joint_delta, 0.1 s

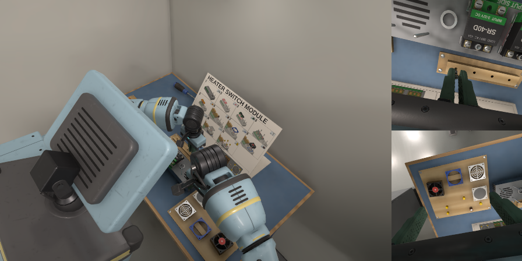R joints 141 39 -90 114 -65 96 -103, 407 -146 238, 0 0 -100, 0 100 0, 110. L joints 109 21 -81 76 82 -94 53, 585 115 55, 0 0 -100, 1 100 0, 8. Torso joints 414. Base. Camera 146 -379 973, 44 48 -76, 77 -64 4

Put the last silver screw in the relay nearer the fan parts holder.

R500499500501500500501500 L526529527572527453542492
